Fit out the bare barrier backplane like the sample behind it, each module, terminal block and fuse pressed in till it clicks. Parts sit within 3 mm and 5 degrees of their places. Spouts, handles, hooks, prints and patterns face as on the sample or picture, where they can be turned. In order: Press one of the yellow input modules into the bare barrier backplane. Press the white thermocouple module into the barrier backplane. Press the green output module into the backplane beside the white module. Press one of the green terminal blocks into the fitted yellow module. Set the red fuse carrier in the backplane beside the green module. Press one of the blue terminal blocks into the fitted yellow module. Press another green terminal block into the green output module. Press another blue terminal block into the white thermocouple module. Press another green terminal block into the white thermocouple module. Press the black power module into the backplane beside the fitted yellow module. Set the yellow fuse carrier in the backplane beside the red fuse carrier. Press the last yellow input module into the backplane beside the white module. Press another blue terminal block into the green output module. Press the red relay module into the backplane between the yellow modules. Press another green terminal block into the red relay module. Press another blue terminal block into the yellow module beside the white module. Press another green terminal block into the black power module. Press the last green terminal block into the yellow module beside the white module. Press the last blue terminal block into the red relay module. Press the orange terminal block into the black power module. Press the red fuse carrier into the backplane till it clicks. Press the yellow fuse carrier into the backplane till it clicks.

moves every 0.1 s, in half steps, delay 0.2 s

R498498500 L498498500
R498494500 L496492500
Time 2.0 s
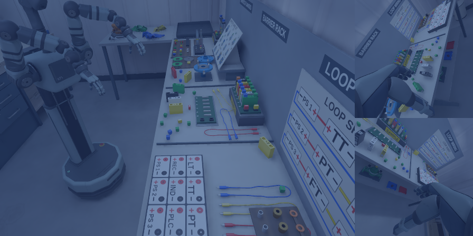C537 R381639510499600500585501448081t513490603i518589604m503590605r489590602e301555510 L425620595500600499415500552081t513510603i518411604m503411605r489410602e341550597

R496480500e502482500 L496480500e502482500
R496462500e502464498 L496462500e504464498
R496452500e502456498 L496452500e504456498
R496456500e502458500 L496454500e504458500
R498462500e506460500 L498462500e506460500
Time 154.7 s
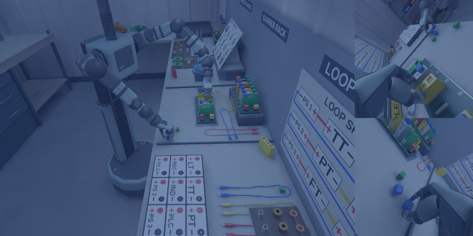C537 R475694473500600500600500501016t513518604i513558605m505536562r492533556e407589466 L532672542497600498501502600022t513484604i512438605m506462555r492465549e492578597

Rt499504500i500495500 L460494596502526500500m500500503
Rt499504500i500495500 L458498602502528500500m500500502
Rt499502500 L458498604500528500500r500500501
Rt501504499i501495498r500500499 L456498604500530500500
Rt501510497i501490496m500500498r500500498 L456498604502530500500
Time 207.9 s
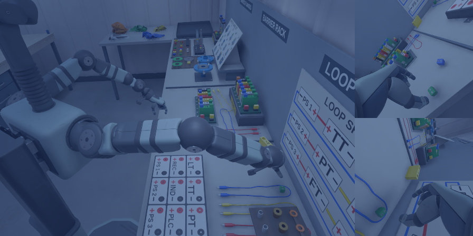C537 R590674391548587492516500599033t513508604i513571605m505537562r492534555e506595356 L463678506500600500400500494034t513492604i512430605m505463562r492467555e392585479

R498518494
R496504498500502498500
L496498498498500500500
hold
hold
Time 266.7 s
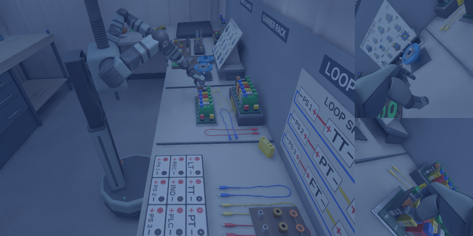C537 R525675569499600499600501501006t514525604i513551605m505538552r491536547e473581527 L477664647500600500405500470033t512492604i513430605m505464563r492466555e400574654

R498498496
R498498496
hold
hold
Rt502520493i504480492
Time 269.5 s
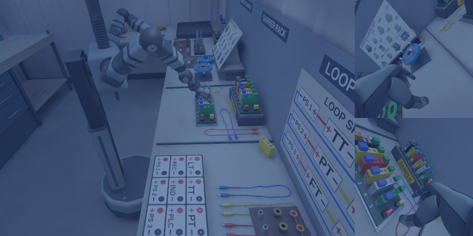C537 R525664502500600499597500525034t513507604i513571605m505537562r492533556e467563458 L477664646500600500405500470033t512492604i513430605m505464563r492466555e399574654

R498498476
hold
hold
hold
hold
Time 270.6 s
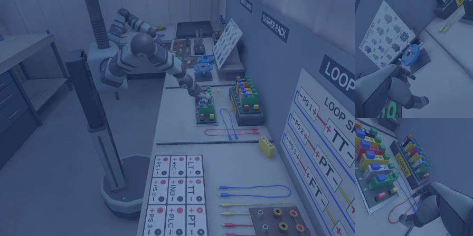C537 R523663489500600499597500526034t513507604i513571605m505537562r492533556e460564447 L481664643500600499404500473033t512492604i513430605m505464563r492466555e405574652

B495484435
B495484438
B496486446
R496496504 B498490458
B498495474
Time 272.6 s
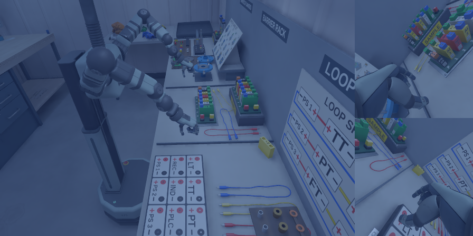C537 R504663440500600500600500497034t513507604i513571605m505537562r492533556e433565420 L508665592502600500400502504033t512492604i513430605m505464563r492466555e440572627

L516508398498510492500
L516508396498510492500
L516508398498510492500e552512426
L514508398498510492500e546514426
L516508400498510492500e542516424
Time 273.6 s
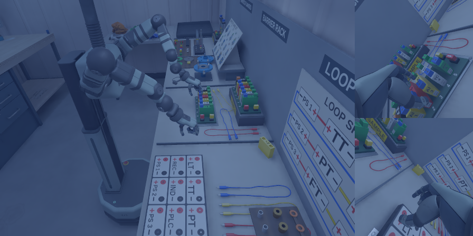C537 R504663440500600500600500497034t513507604i513571605m505537562r492533556e433565420 L519669535517599496404517523033t512492604i513430605m505464563r492466555e468576583

L514516412498510492500
L512522424498508494500
L506526450
L502526474498502498500
L500514492
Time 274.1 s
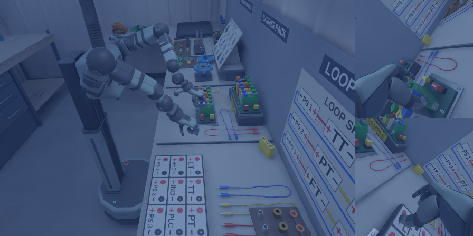C537 R504663440500600500600500497034t513507604i513571605m505537562r492533556e433564420 L524673512523597493407524530033t512492604i513430605m505464563r492466555e470583568

hold
hold
hold
hold
hold
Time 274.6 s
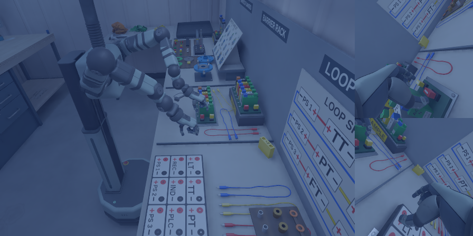C537 R504663440500600500600500498034t513507604i513571605m505537562r492533556e433564420 L524677509523597492408524530033t512492604i513430605m505464563r492466555e471587565

L500500504
L500500506
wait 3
Lt504498501i500496500
Lt524486500i501486499m499500512r500501506
Lt543466489i504468491m498476538r498493528
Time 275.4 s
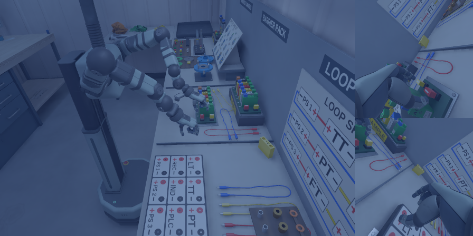C537 R504663440500600500600500497034t513507604i513571605m505537562r492533556e433564420 L525677509523597492408524530033t512492604i513430605m505464563r492466555e471587565

Lt542447474i506460482m498432537r496459545
Lt519439462i507469482m499414512r492422527
Lt494450466i506483488m500434489r493420498
Lt486471480i504493494r498449480
Lt493491494i501500500m500493494
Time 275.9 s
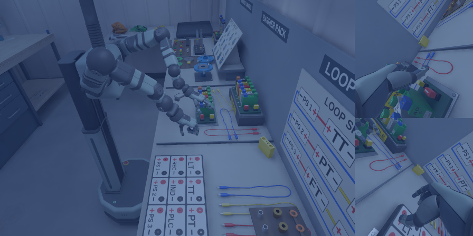C537 R504663440500600500600500497034t513507604i513571605m505537562r492533556e433564420 L525677509523597492408524530032t563433576i519387589m503392601r485412601e471587565

Lt497504504i495519514m500517510r502502502
Lt494517510i492545522m500558512r503540518
Lt484528510i494563515m501581485r505577502
Lt474537502i498555504m502565462r506576469
Lt476532495m502530464r505545459
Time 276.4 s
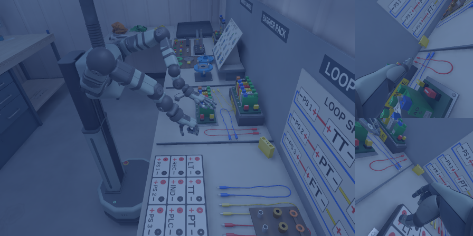C537 R504663440500600500600500497034t513507604i513571605m505537562r492533556e433564420 L525677509523597492408525530000t547425572i515413605m503415605r486404598e471587565

Lt484520495i501515497m501506483r502513472
Lt491508497i500505499m500502494
Lt496504498m500500496r500501495
L498506502r500500496
L498518502t499501499i500502499
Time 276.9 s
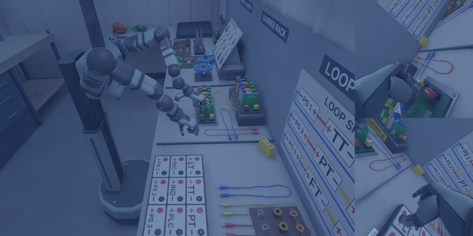C537 R504663440500600500600500497034t513507604i513571605m505537562r492533556e433564420 L524677509523597492408524530000t520460570i514457605m505463566r492467560e471587565

L498526502500502498500t499501499m500500499r500499498
L498528502
L496522502
L494514502i500499500e504516502
L490512502500500502500i500499500e504516502
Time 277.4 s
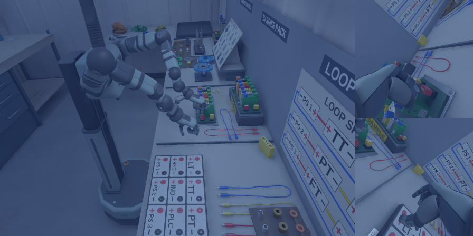C537 R504663440500600500600500497034t513507604i513571605m505537562r492533556e433564420 L525683509524597492408525531000t518463568i515462604m505463562r491466555e472591564

L486520502
L486524502502500504500
hold
hold
Li500499500
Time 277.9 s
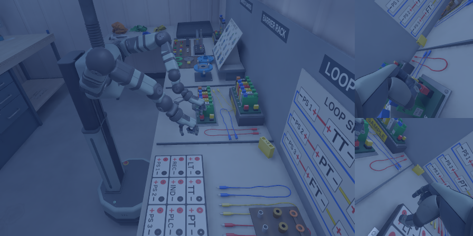C537 R503663440500600500600500497034t513507604i513571605m505537562r492533556e433565420 L523684508525597491408526530000t518463568i515461604m505463562r491466555e473592564

hold
L492518506
L494512506502500502500
L496506504
L498500502500502500500i499499500
L498490502
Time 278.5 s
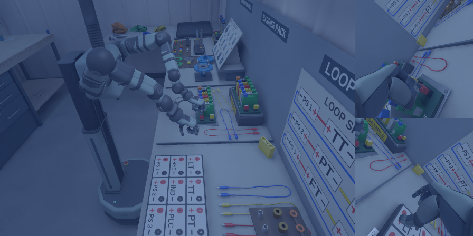C537 R504663440500600500600500497034t513507604i513571605m505537562r492533556e433565420 L523684508524597492408526530000t518463568i515460604m505463562r492466555e472592564

L496480502
L496478502i500499500
hold
L498496502i500499500
Li500499500
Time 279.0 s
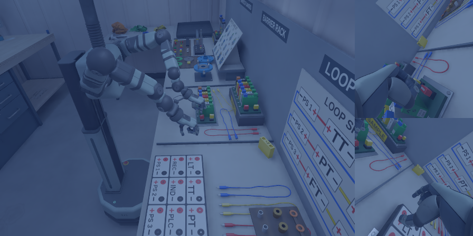C537 R504663440500600500600500497034t513507604i513571605m505537562r492533556e433565420 L523680508524597491409526531000t518463568i515462604m505463562r491466555e472589565

Li500499500
L500504502500498500500i499498501
L502512502502498500500
L502516502502498500500i500499501
L500516504i500499500
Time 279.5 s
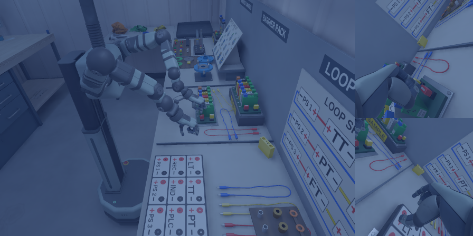C537 R504663440500600500600500497034t513507604i513571605m505537562r492533556e433565420 L524682508524597492408526531000t518463568i515461604m505463562r491466555e472591564

L498516506500500502500i500499500
L494522506i500499500
L494528508502500504500
L494528508i499498501
hold
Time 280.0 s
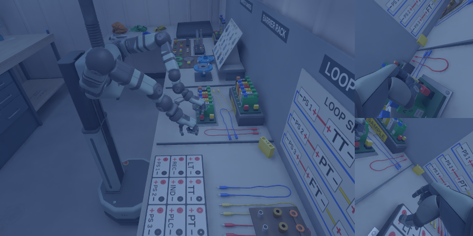C537 R503663440500600500600500497034t513507604i513571605m505537562r492533556e433564420 L524683508525597492408526530000t518463568i515461604m505463562r491466555e472592564

Li499500500
Li499500500
Li500501500
L494516504502500502500
L496508502i500502499
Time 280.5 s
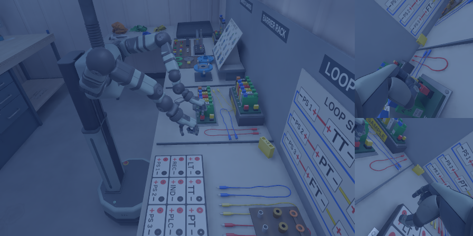C537 R504663440500600500600500498034t513507604i513571605m505537562r492533556e434565420 L524684508524597492408526530000t518463568i514458605m505463562r491466555e473593564

L496500500500500500500
L496494498
L494484500
L494474500i500501500
L496480502
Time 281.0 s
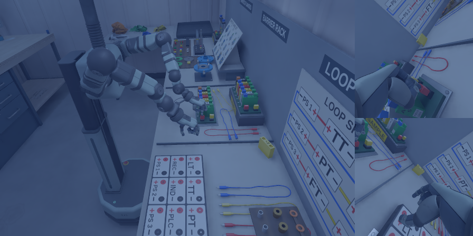C537 R504663440500600500600500497034t513507604i513571605m505537562r492533556e433565420 L524683508524597492408526530000t518463568i515462604m505463562r491466555e472592563

Li500499500
Li500498501
hold
hold
L498498502
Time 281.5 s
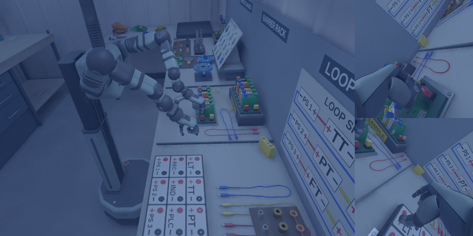C537 R504663440500600500600500497034t513507604i513571605m505537562r492533556e433565420 L524681508524597492408526530000t518463568i515461604m505463562r491466555e472590564

L498502502
L500512504
L500518504
L498514504500502500500
L494514504500502502500
L488518506
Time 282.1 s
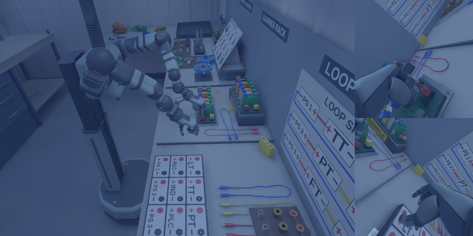C537 R504663440500600500600500497034t513507604i513571605m505537562r492533556e433565420 L524683508524597492408526530000t518463568i515460605m505463562r492466555e472592563

L486522506502500504500
Li500501500
L494522506
Li500503499
hold
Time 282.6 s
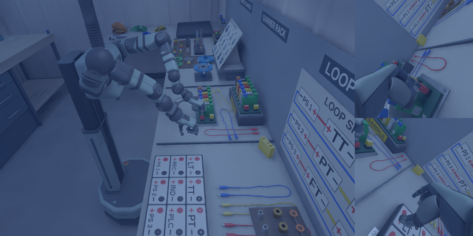C537 R503663440500600500600500497034t513507604i513571605m505537562r492533556e433565420 L523684508524597492408526530000t518463568i514457605m505463562r491466555e472593563

L494524508
L492528510
L492532512
hold
hold
